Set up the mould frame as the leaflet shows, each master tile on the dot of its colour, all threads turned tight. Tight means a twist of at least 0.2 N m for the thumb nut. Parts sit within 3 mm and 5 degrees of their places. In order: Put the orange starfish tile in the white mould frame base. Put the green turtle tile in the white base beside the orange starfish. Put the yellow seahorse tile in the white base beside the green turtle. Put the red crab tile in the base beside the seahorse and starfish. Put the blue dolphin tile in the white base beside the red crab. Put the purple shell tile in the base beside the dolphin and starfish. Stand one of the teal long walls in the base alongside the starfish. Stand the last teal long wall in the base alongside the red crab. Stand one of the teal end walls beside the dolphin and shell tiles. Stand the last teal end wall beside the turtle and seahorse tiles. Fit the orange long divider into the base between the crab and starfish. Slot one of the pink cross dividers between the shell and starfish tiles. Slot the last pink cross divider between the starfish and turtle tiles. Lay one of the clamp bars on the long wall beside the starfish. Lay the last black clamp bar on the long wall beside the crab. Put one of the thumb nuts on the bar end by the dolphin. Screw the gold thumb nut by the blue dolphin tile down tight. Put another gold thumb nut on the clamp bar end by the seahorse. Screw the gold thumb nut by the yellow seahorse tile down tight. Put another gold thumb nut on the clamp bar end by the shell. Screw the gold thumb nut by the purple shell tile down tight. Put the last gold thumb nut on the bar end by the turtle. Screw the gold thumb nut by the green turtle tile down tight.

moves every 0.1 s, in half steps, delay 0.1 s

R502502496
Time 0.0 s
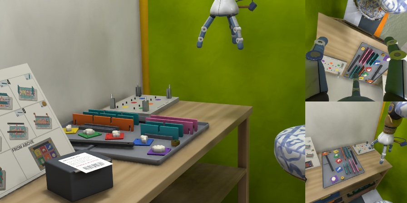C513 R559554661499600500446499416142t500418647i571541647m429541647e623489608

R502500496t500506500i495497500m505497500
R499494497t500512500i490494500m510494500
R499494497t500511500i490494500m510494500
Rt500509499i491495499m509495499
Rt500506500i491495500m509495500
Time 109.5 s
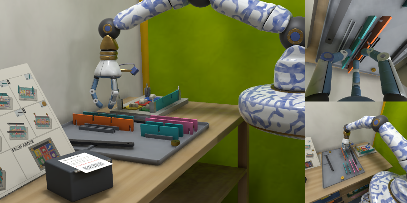C513 R460604665492598484455483412029t500477646i520511646m480511647e539514669

R495542497
R496536498
R496526500
R497518503
hold
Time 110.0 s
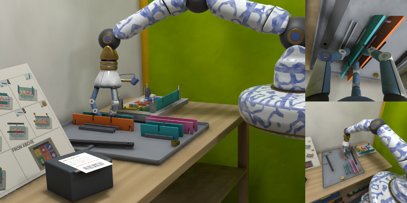C513 R459612665492598484455483412035t500474646i522513647m478513647e537519670

R497506501
hold
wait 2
Rt500506501i495497500m505497500
Rt500509500
Rt500510499i495497500m505497500
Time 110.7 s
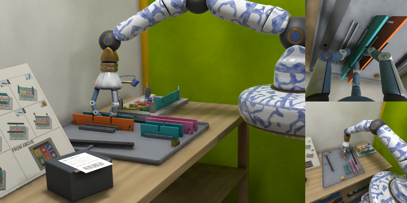C513 R460613665492598484455483412030t500477647i520512647m480512647e537519670

Rt500511497
Rt500511497
Rt500511497
Rt500511496
Rt500510496
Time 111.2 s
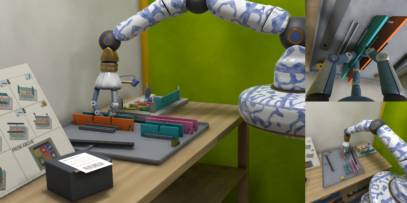C513 R460613665492598484455483412015t500492644i517510647m483510647e537519670

Rt500510496i500498500m501498499
Rt500510496i500495500m501495499
Rt500511495i500493499m501492498
Ri499490497m501490497
R496502498m503489497
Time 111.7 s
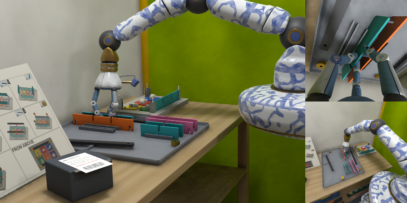C513 R460613665492598485455483412014t500496644i517512648m483512647e537519670

R496488498
R496468498
R497442501
R499422506500502500500
R505414522500514500500
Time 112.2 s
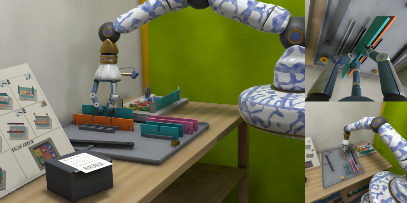C513 R460604665492598484455483412014t500496645i517511647m483511647e538515669

R513424543500532500500
R521448574499560497500
R532470598499582497500
R535490611501594498500
R539500617501598498500
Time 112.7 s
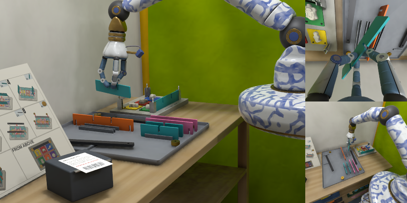C513 R465589683486598489420482443014t500496645i517511647m483511647e547503672

R537504616501600498500
R537506616501600498500
R535504615501596498500
R534508613501586498500
R530514597501560498500
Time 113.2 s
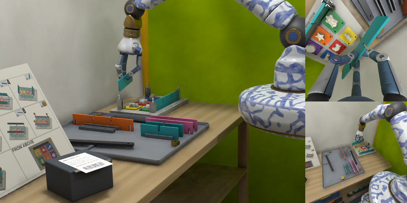C513 R476589714483599504405483526014t500496645i517511647m483511647e552498676

R524520577502536501500
R513526548502516501500
R505526522
R499522506
R497514501
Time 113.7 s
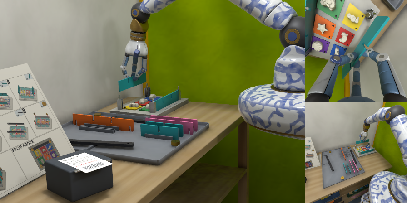C513 R481594729485599508414483547014t500496645i517511647m483511647e552502681

hold
R496504498
hold
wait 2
R499510497504500500500
R498518495509498500500
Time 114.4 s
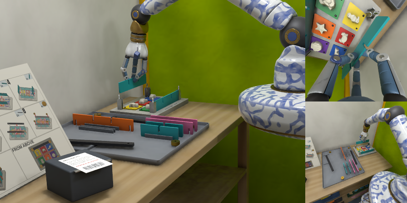C513 R481595729485598508414482547014t500496645i517511647m483511647e552503681

R499522493507498499500
R497522497505500498500
R498522499
R496522498
R496518498
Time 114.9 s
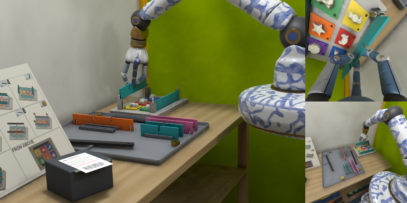C513 R481599728485598513413481546014t500496645i517511647m483511647e550503679

R496514498
R498510499
hold
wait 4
R496504498
R497506501496502500500
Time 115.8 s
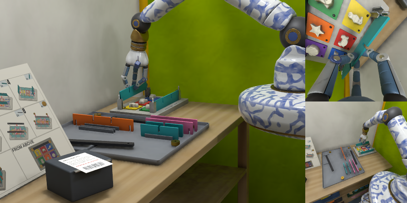C513 R481602728485598513413481546014t500496645i517511647m483511647e550504679

R497510501495502502500
R498512504495500502500
R497514501
R497520501
R498524499
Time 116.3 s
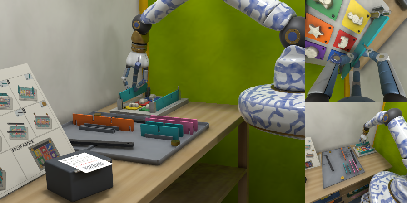C513 R481604728484598510414481547014t500496645i517511647m484511647e550505681

R498526499
R498524499
R497520501
R497514501
hold
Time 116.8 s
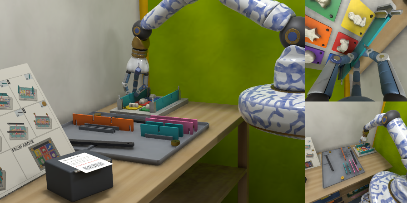C513 R481609728484598510413481547014t500496645i517511647m484511647e549508682

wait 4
Rt500506497i500499500m500499500
Rt500501500i499500500m501500500
Rt500499500i501500500m499500500
Rt500498500i502500500m498500500
Rt500498500i503500500m497500500
Rt500497500i504501500m497501500
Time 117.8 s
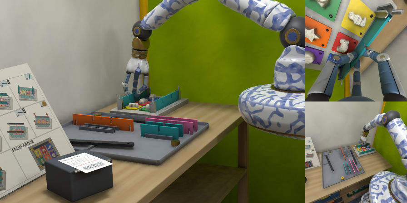C513 R481609728484598510414481547017t500494645i517513647m483513648e549508682

Rt500487500i506502499m494502499
Rt500486500i505501499m496501499
Rt500489501i502500500m498499499
Ri499498500m501498500
Ri497498500m503497500
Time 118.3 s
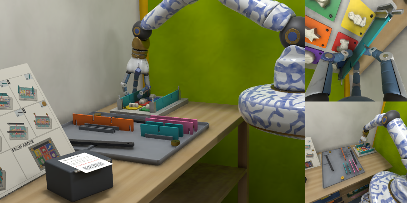C513 R481609728484598510414481547033t500480646i523514646m478514647e549508682

Ri496497500m503498500
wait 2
Rm502498500
R498504499i498499500
R498496499
R498478499i498498499m502498499
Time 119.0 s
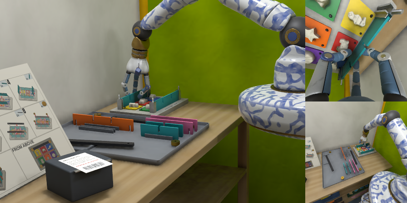C513 R481609728484598510414481547029t500478646i520512647m480512647e549508682

R498458495
R500446487
R504448462500506500500m499500500
R511464428501514498500i501501500m499501500
R515478395501530498500
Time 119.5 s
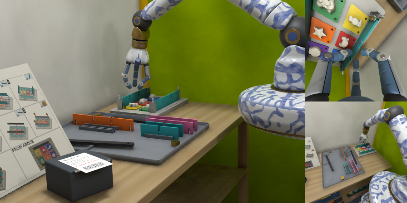C513 R482598725484598510414481548026t500478646i518510646m482510646e552501679

R517492376499546497500
R521500369499560497500
R522504367499566497500
R522504367499568497500e504472396
R521504369499568497500
